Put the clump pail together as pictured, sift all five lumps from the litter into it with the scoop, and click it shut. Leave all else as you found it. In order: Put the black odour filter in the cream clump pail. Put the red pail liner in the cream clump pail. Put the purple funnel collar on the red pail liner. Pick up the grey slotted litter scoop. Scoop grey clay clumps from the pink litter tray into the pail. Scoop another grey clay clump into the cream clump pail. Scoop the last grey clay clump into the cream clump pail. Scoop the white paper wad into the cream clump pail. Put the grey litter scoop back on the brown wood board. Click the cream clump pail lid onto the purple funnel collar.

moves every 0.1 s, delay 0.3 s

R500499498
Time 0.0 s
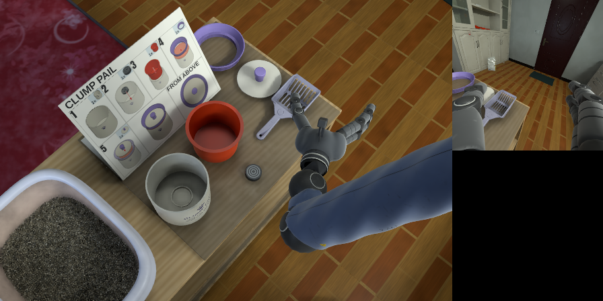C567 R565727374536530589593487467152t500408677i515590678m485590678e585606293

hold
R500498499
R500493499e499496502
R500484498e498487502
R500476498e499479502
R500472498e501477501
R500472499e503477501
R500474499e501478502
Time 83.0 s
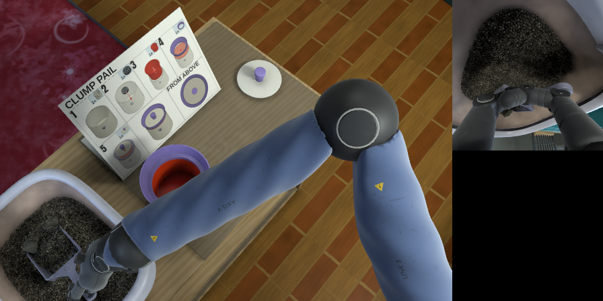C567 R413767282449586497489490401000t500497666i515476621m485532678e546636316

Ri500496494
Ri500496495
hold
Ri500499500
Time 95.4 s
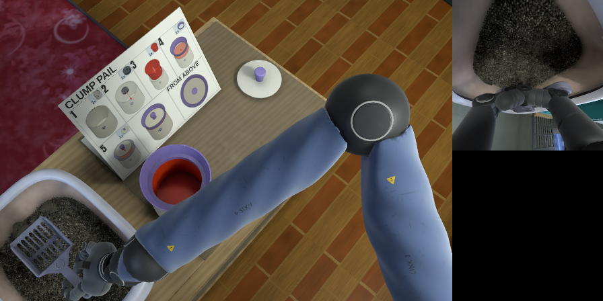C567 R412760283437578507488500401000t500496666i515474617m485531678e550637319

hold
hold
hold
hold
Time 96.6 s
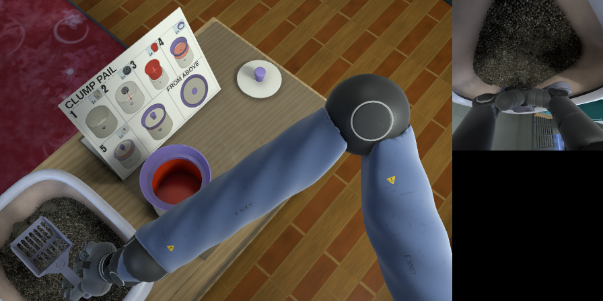C567 R412760283437578507488500401000t500496666i515474617m485531678e550637319

hold
hold
hold
hold
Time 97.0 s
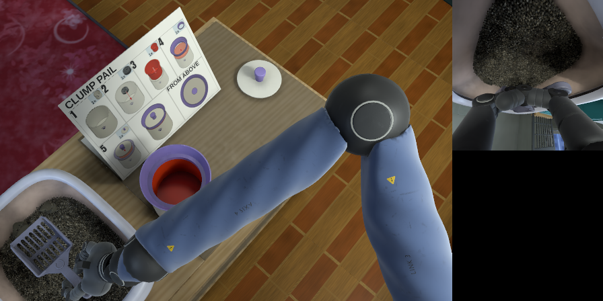C567 R412760283437578507488500401000t500496666i515474617m485531678e550637319

hold
hold
hold
hold
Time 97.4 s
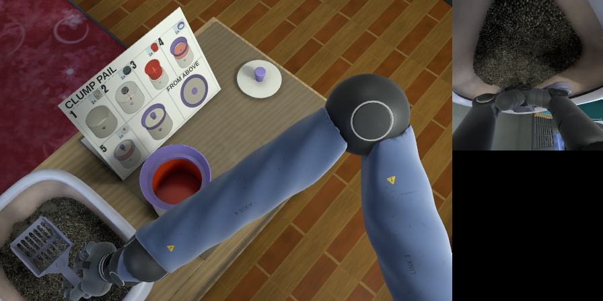C567 R412760283437578507488500401000t500496666i515474617m485531678e550637319

hold
hold
hold
R498491499495499494500
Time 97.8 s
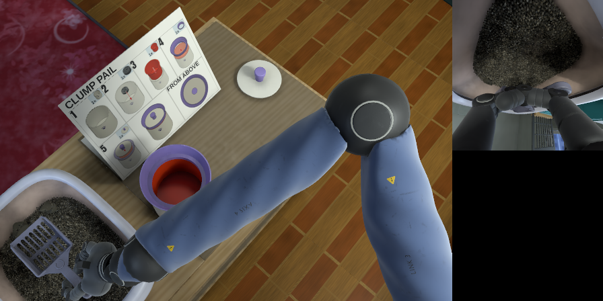C567 R412760283437578507488500401000t500496666i515474617m485531678e550637319

R496483499490499488500
R495478498488500486500
R496479497487500485500e493495493
R496479498487500485500
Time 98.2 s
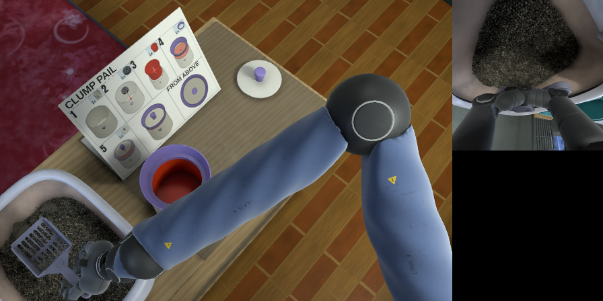C567 R412758283442581503489496401000t500496666i515474617m485531678e551636318

R495478498487500485500
R495479498487500485500
R496481498488499485500
R495480498488499485500
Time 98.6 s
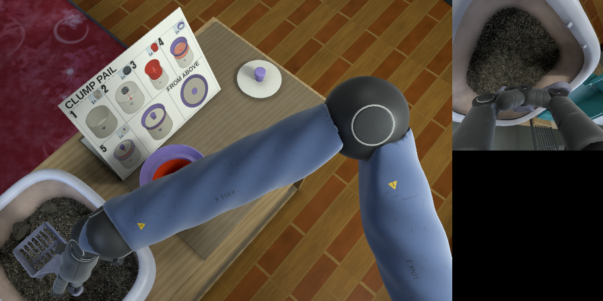C567 R410751282459590488486481403000t500496666i515474617m485531678e549634316

R495480497487500485500
R495480498487500485500
R496482498487500485500e468503482
R495481497487499485500
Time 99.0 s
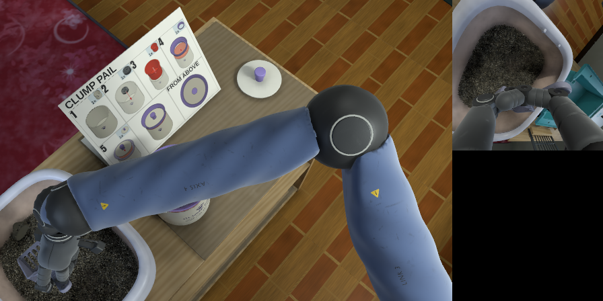C567 R409742282481593468480465409000t500496666i515474617m485531678e539635312

R496482497488499485500
R496483497488500486500
R496486498488500486500
R495493499490500488500
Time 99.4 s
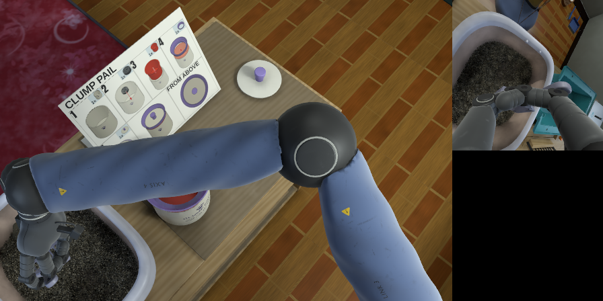C567 R408735281497588453473454415000t500496666i515474617m485531678e530635306

R494502498492499490500
R494517499495499494500
R494529500
R495533501500500500500
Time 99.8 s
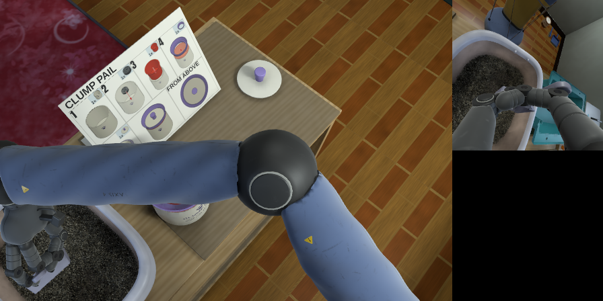C567 R406731281513578439463447424000t500496666i515474617m485531678e513639295

R495531501502500502500
R495527502503500504500
R494522503504501505500
R495520503505501506500
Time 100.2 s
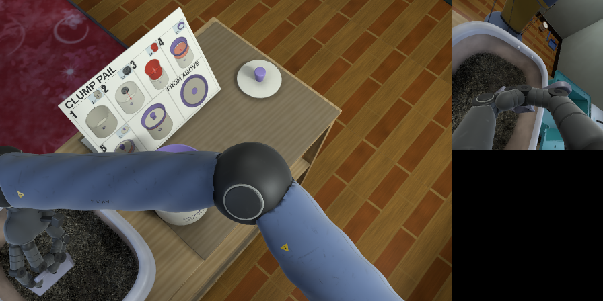C567 R404742281515577438463446425000t500496666i515474617m485531678e509645296

R495519503507500507500
R497518502509500509500
R498518499511500511500
R500517500512501514500
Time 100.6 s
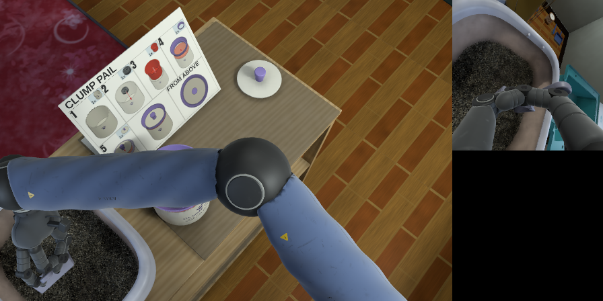C567 R401753284508582444467449421000t500496666i515474617m485531678e510651301

R500516499512501515500
R500517499513501515500
R499518499513501514500i500501504
R497516502511501513500i500502506e516500511
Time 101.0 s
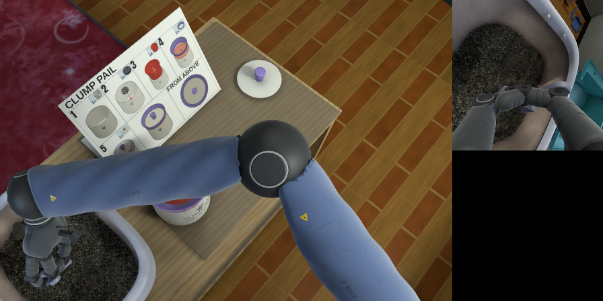C567 R401761284495589455474456414000t500496666i515474617m485531678e517651308

R494514505510500512500i500503507
R490511509508500510500
R487509510507501508500
R486507511506501507500i500502501
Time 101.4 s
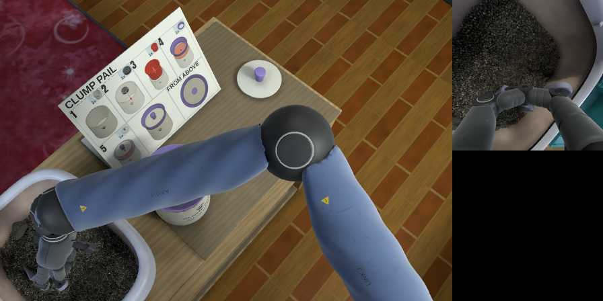C567 R400768285478593471481466408000t500496666i515474620m485532678e526650314

R487507509507501508500
R493508505509501511500
R498509500512500514500
R502508498514500516500e512498507
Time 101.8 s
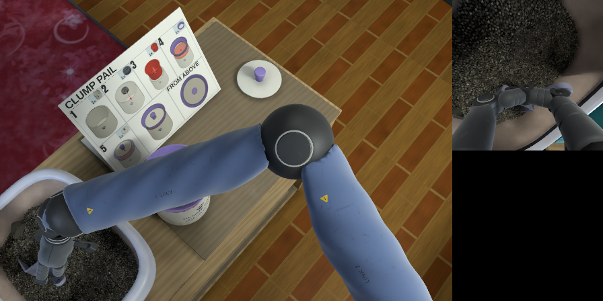C567 R394773290469593479484473405000t500496666i515475621m485532678e527652315

R501508498514501516500e510499506
R500509499514501516500e506504506
R499511500514501516500e504509507
R498509501514500517500e502511507
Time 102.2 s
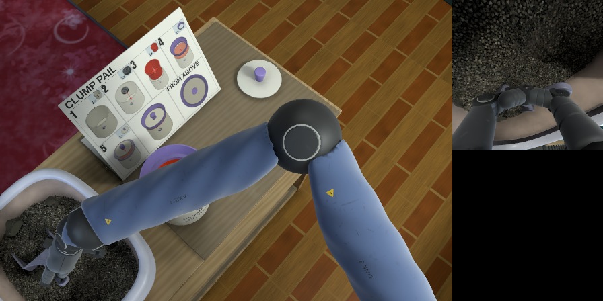C567 R393777291453588493488486402000t500496667i515475620m485532678e530652317

R497506502513500516500e502513508
R498499503512501514500e504520512
R499493503510501511500e509524516
R506485499505500506500
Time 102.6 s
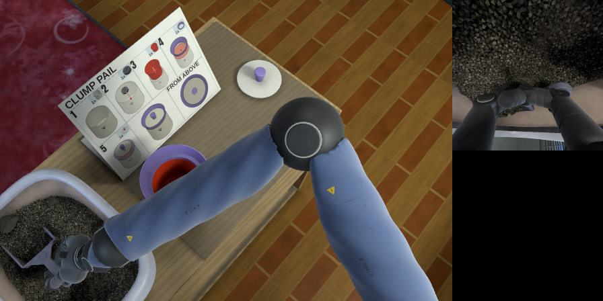C567 R392782292434575510489504401000t500496667i515475620m485532678e532655320

R512478495500500501500
R516474492498500498500
R517476491497500497500
R519479490496500496500e515483499
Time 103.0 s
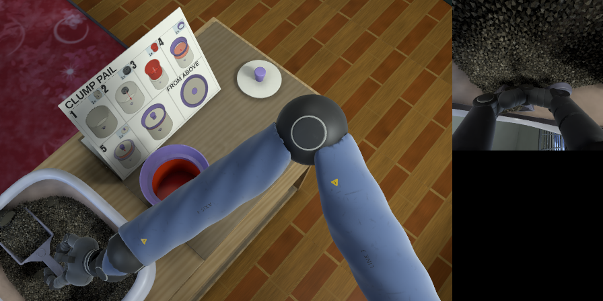C567 R394777292429569515488509401000t500496667i515476621m485532678e538657324

R521480489495500494500
R523481487495500493500
R524481487494500493500
R525482487494500493500e517486500
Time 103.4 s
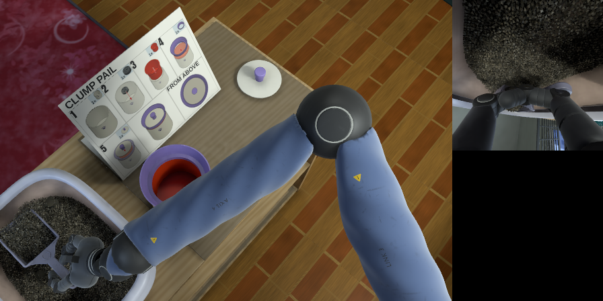C567 R400769289432573511488505401000t500496666i515476621m485532678e543652324

R524483487494499493500e516486499
R515489490
R506495496499500498500
hold
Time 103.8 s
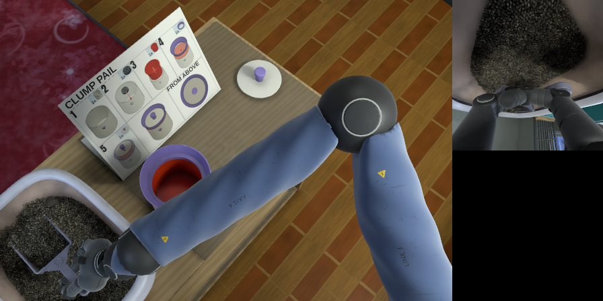C567 R411762284440580505488497401000t500496666i515476621m485532678e550644323

hold
hold
hold
hold
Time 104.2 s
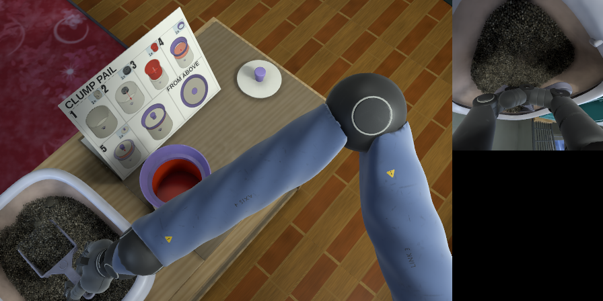C567 R413761283443582502489495401000t500496666i515476621m485532678e552641322

hold
R500498499501500501500
hold
R498498496
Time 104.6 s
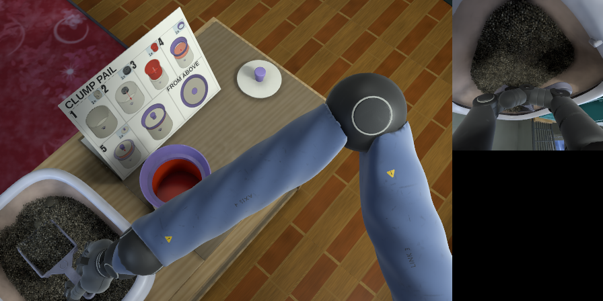C567 R413761283443582502489495401000t500496666i515476621m485532678e552641322

R491498488
R490498487i500498497
R510498510i500497495e515503508
R524498527i500496494e533504516
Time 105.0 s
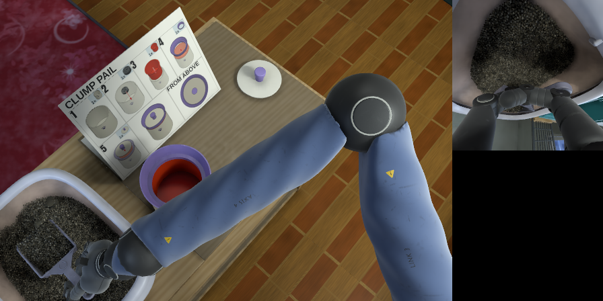C567 R412761281443582503489495401000t500496666i515476621m485532678e550641321

R501497500i500497496e500503502
R474498468i500499498m500484495e464501485
R492500490t500508495i500501501e492502498
R525499528e538505518
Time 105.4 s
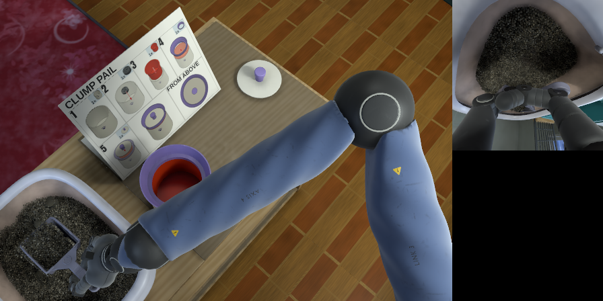C567 R415760285442582502489495401000t500495667i515473616m485530678e554642323

R514496514e517504509
R478498471e466501486
R484500481e481500493
R520500523e532504516
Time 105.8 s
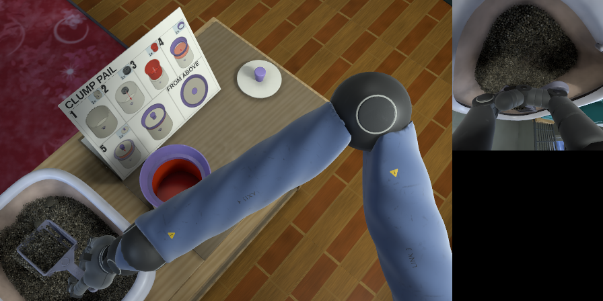C567 R416760286442582502489495401000t500495667i515474617m485531678e555642324

R519496520e525505513
R482497476e472502489
R479500474e472501489
R515500517i500502503e525504512
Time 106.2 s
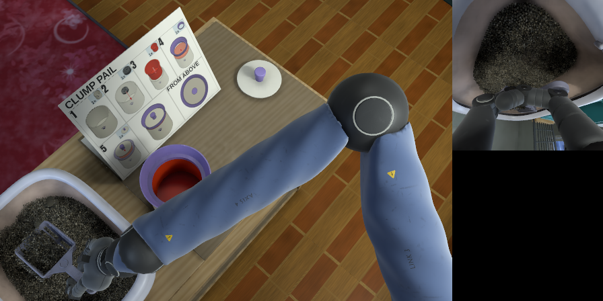C567 R416760286442582503489495401000t500496666i515474617m485531678e556642324

R523497527503500504500i500503505e533505517
R487496488505500508500i500504507e483503495
R465499467508500509500e457501483
R490500501509500509500i500501503e499505502
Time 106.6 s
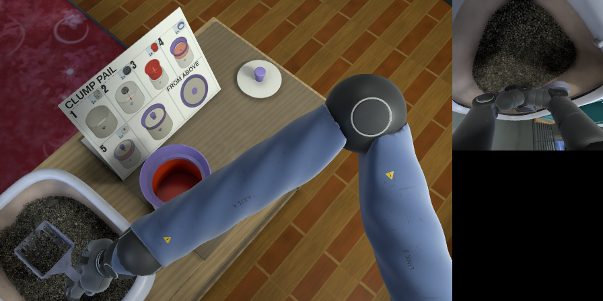C567 R416760287441581504489497401000t500496666i515475619m485531678e557642324

R520497535509500509500i500499499e539510522
R505496513506500508500e509508508
R470498469504500506500e458502483
R477500476e472501489
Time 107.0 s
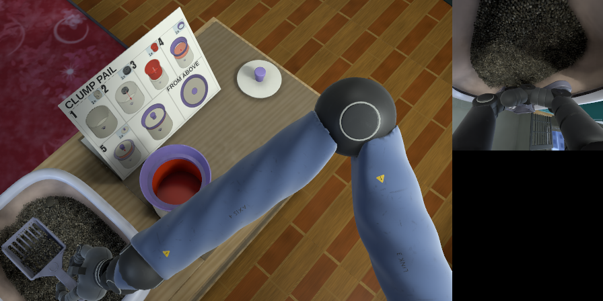C567 R412760287432572513489507401000t500496665i515477623m485531678e555643324

R516499520e530505516
R530497528498500499500i500499497
R501499487494500494500i500498494
R477501459491500489500i500497493e460494479
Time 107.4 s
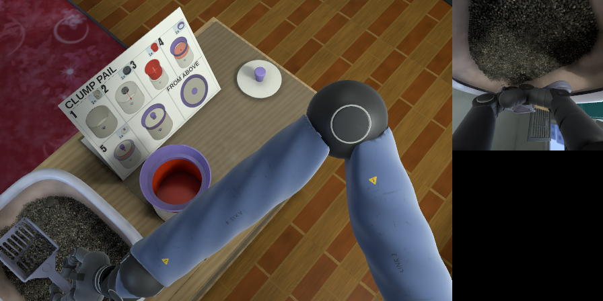C567 R408760285429569516488510401000t500496665i515476622m485531678e551643323

R499499488490500486500i500498494e496495495
R535494531488500486500e544500518
R524490520488500488500i500500501e524501511
R480491475491499491500e466499485
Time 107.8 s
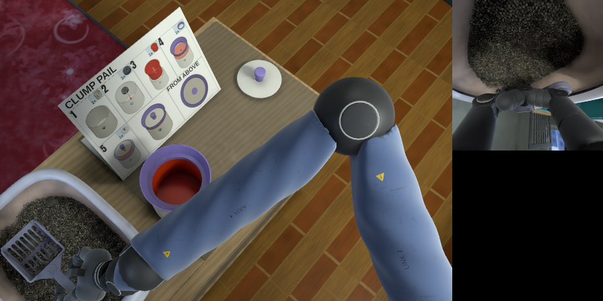C567 R407760279436576508489502401000t500496665i515474616m485532678e547642320

R474496472496499494500
R512500514501500498500
R527502528505501505500e535506518
R495505489508500511500e489504497
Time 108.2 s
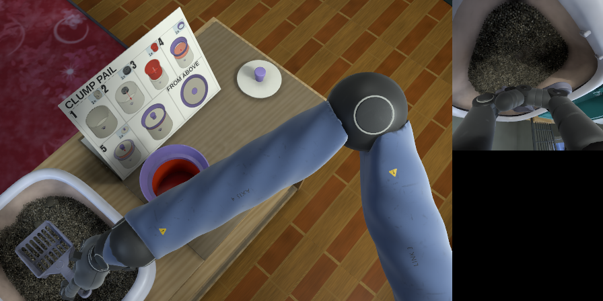C567 R409758279449586496489489401000t500496665i515474616m485531678e547640319

R470507466511500513500e462503485
R491505499512500513500e498506503
R517499530511500512500
R505496510
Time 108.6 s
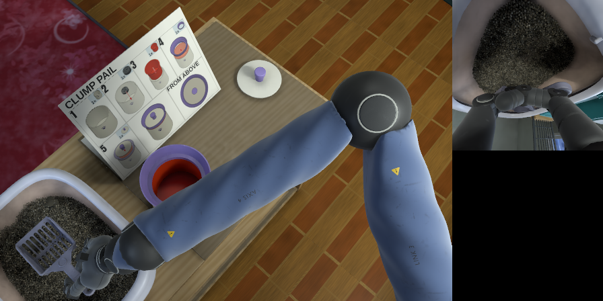C567 R411759281441581503489496401000t500496665i515474616m485531678e552641322

R482499477501500502500e471502488
R487501479496500495500
R508499499494500492500
R516498509
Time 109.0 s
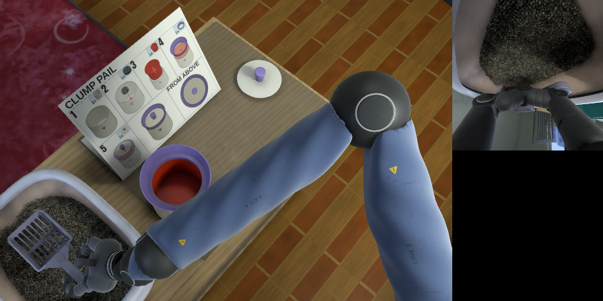C567 R409760283432572512489506401000t500496665i515474617m485531678e549643322

R509499504498500498500
hold
hold
R499499498
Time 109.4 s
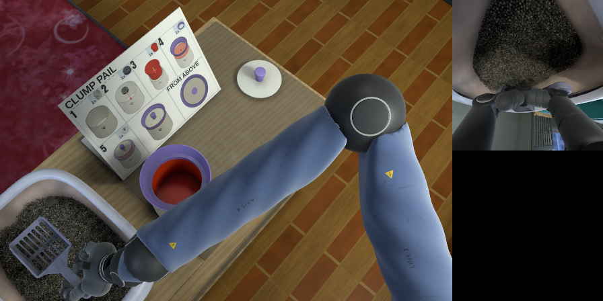C567 R412760283437577508489501401000t500496665i515474617m485531678e552642322

hold
hold
R500499500
hold
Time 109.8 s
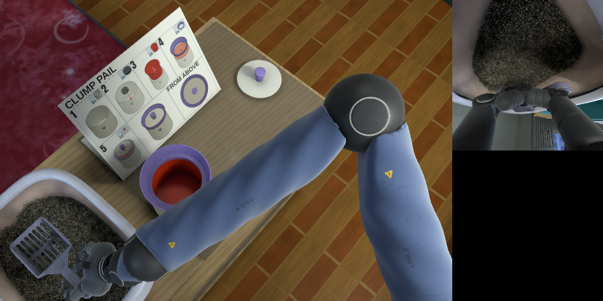C567 R412760283437578507489501401000t500496665i515474617m485531678e552642322

hold
hold
hold
hold
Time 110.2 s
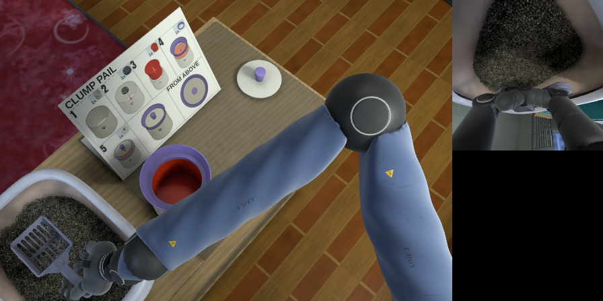C567 R412760283437578507489501401000t500496665i515474617m485531678e552642322

hold
hold
hold
hold
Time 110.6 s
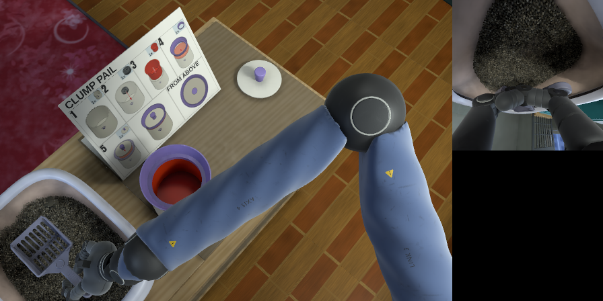C567 R412760283437578507489501401000t500496665i515474617m485531678e552642322

hold
hold
hold
hold
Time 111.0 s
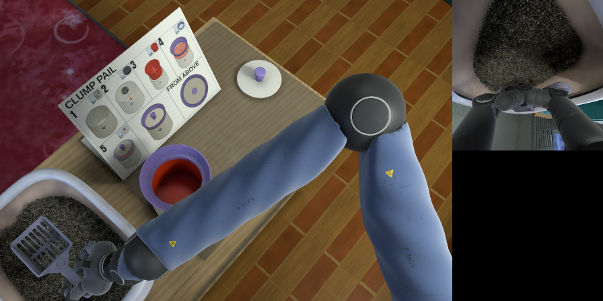C567 R412760283437578507489501401000t500496665i515474617m485531678e552642322

hold
hold
hold
hold
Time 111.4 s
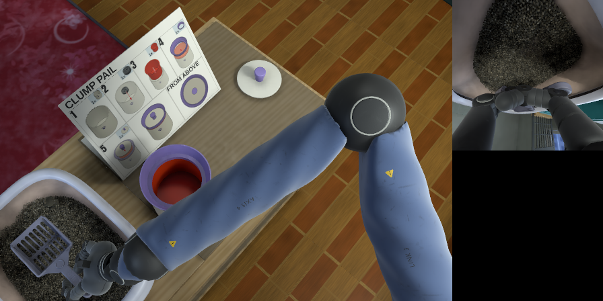C567 R412760283437578507489501401000t500496665i515474617m485531678e552642322

hold
hold
hold
hold
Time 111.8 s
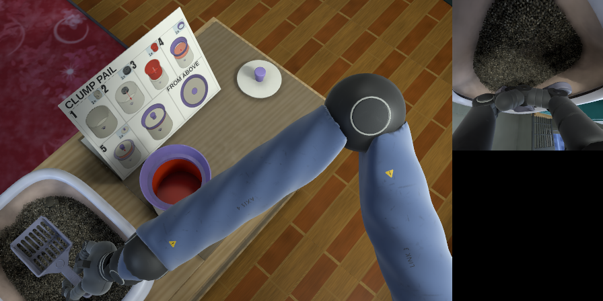C567 R412760283437578507489501401000t500496665i515474617m485531678e552642322

hold
hold
hold
hold
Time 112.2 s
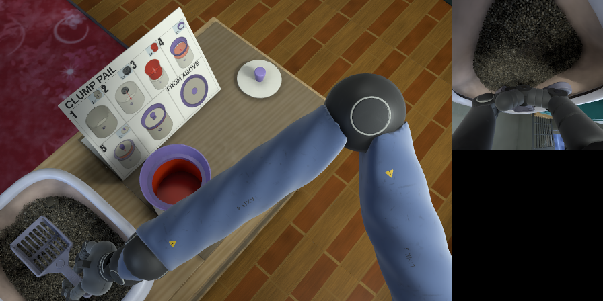C567 R412760283437578507489501401000t500496665i515474617m485531678e552642322

hold
hold
hold
hold
